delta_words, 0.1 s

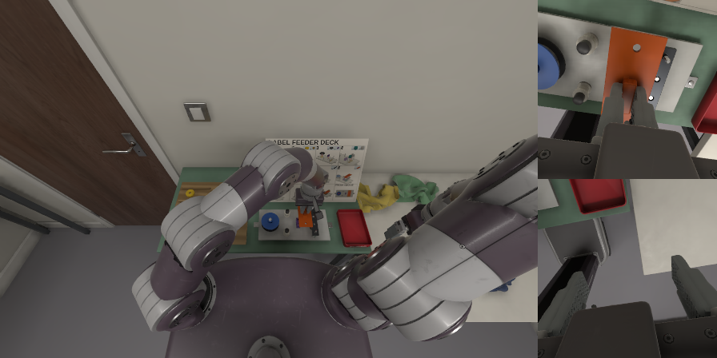R 404 583 202, 0 100 0, 100 0 0, 94. L 141 722 358, 1 100 0, 100 -1 0, 13. Base. Head 0 55. Camera 1693, 0 82 57, 100 0 0

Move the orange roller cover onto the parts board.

R right 0 tipaway 0 L left 51 away 19 tipaway 0 close 12 B500500500 E500500
